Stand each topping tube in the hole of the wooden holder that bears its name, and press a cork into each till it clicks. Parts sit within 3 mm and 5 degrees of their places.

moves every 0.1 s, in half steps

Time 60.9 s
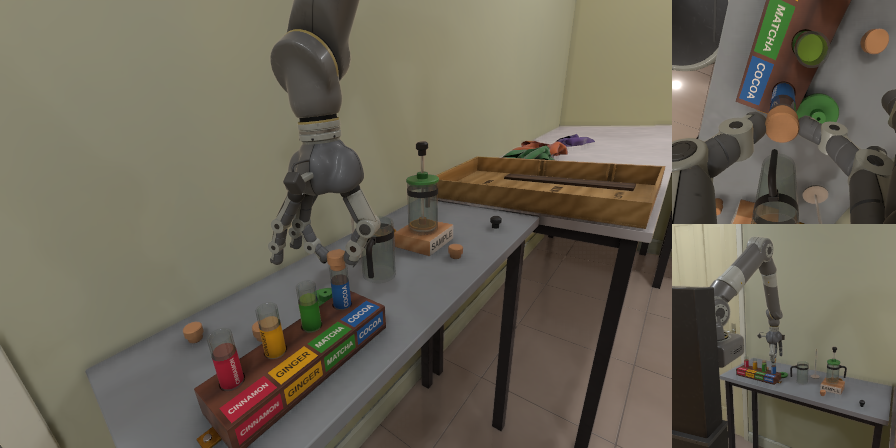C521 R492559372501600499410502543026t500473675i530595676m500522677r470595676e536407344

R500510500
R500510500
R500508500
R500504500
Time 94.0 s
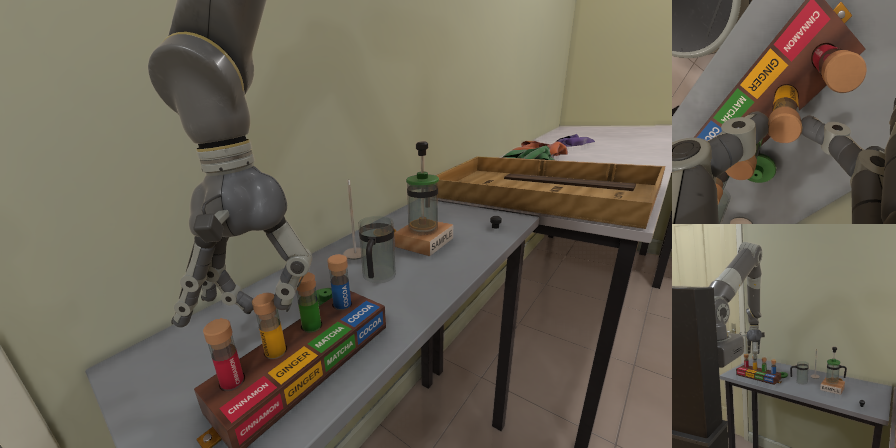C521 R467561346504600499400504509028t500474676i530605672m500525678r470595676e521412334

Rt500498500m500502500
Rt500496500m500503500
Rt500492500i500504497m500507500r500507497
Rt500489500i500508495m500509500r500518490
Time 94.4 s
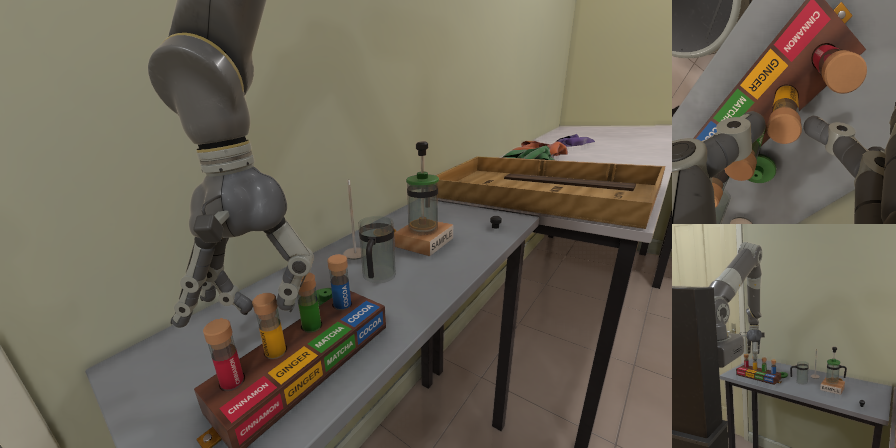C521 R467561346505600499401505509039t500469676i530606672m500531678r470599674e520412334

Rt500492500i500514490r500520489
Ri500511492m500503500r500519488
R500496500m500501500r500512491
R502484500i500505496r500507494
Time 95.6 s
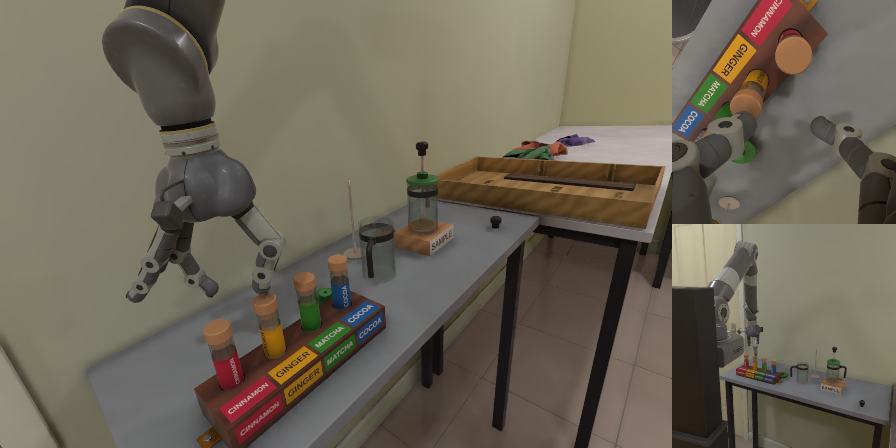C521 R457555349501600507400500509050t500462676i530620661m500535678r470624657e519410330

R498522502
R500524500
R500530500
R498534500
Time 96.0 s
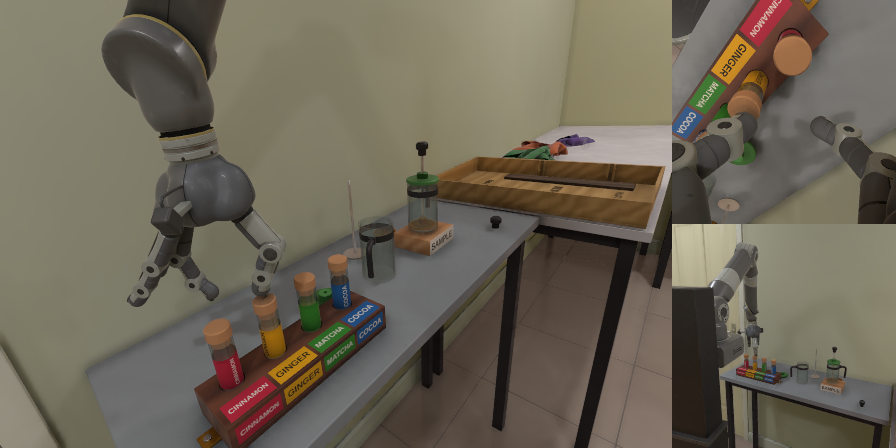C521 R457557349503600507400502509049t500463675i530620661m500535678r470624657e517412331

R500538500
Rt500499502
hold
Rt500499503
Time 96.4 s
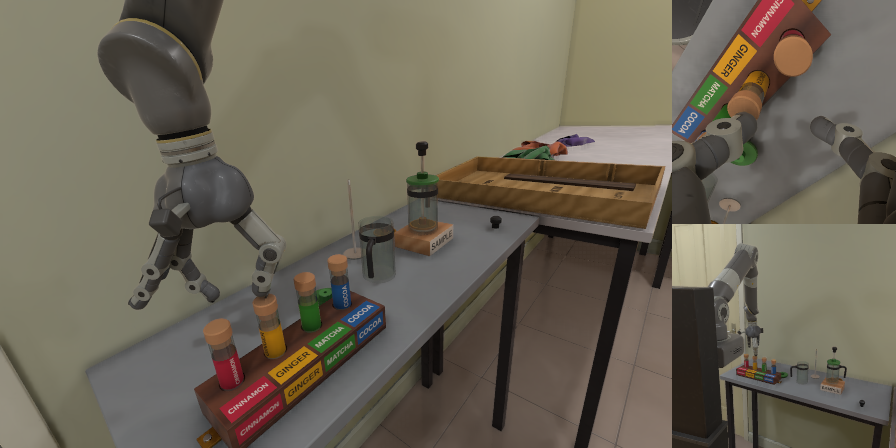C521 R457557349504600506400504509049t500463674i530620661m500535678r470624657e516413331

hold
R500532500t500493503m500505500
R500522500t500482503m500514500
R502510500t500473502m500519500
R506492499t500472501
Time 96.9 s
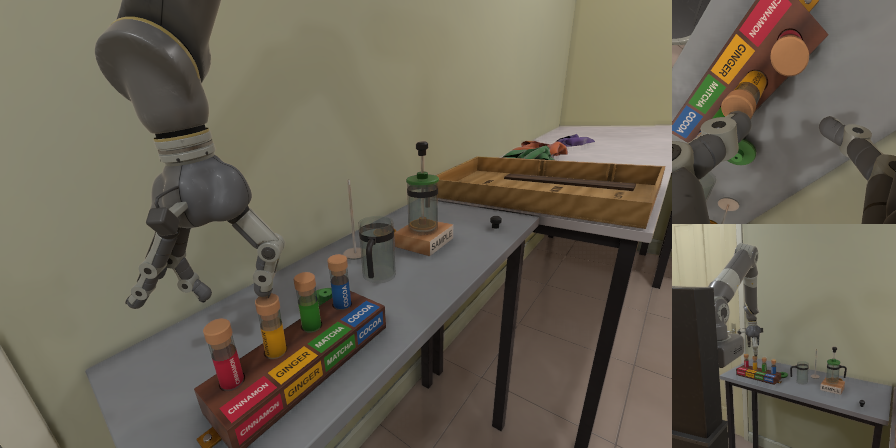C521 R456557349503600506400503509070t500454676i530620661m500547678r470624657e517413330

R512472499t500474500
R517446494t500493499
R529436485t500505499
R540428478t500509499
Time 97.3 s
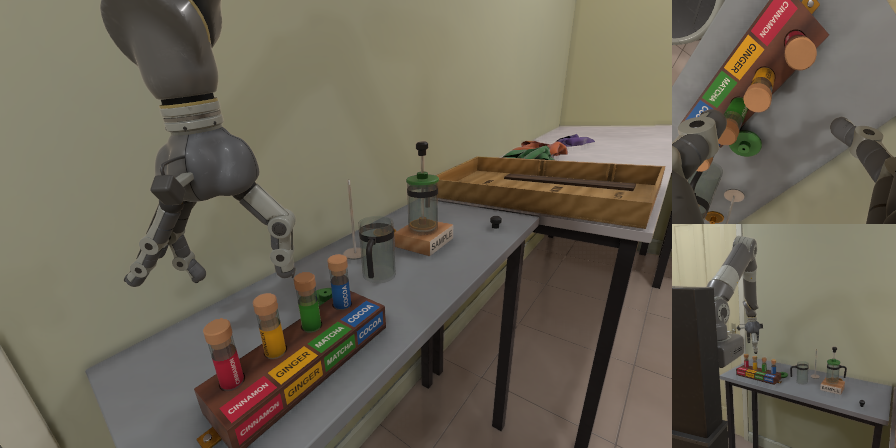C521 R461547347500600507400500509096t500435676i530620661m500555678r470624657e524404327

R549424473
R548430475t500504500
R540444478
R527464485
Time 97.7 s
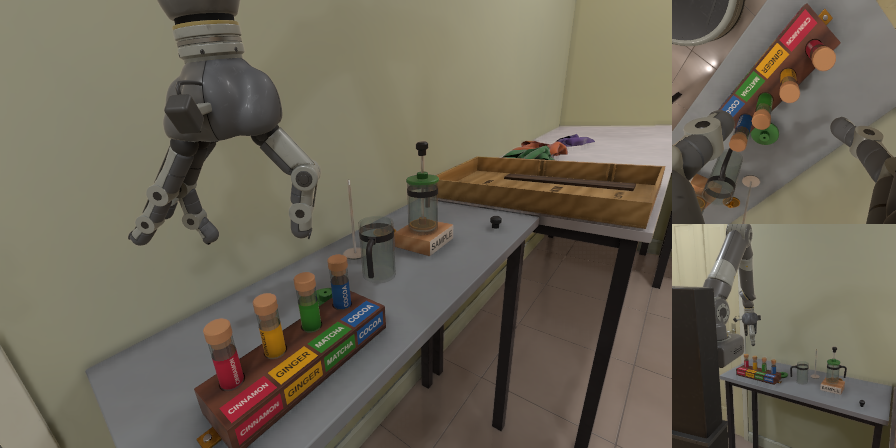C521 R471532342500600507400499509090t500441676i530620661m500555678r470624657e536391320

R515480492
R506492497
hold
hold
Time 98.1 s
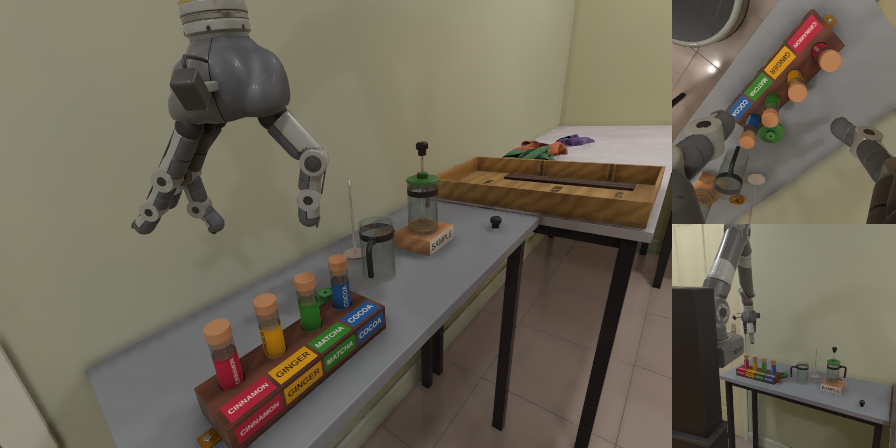C521 R473529341500600507400500509090t500442676i530620661m500555678r470624657e539389318

R500500500
hold
hold
hold
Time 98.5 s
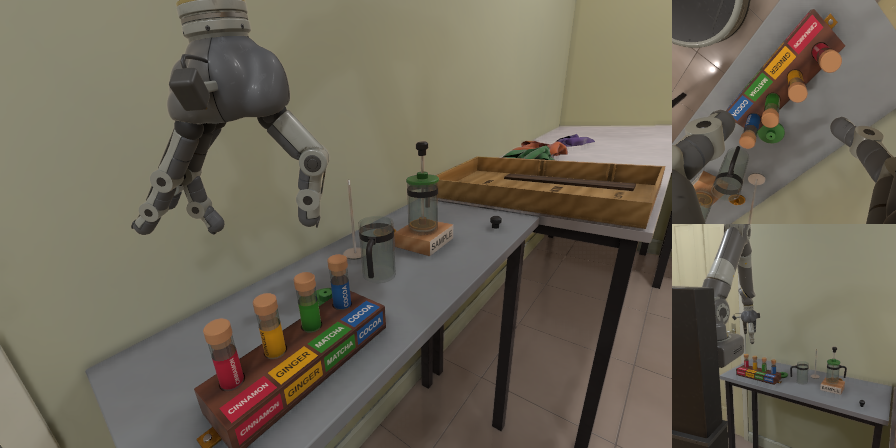C521 R473529341500600507400500509090t500442676i530620661m500555678r470624657e539389318

hold
hold
hold
hold
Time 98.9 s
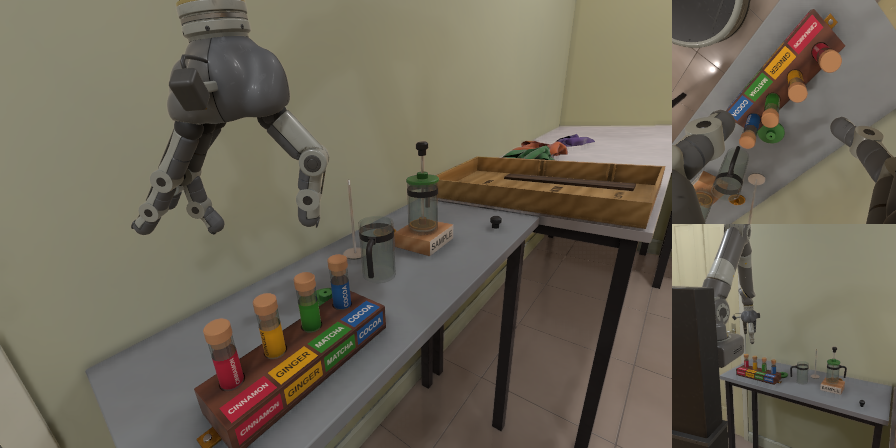C521 R473529341500600507400500509090t500442676i530620661m500555678r470624657e539389318

done
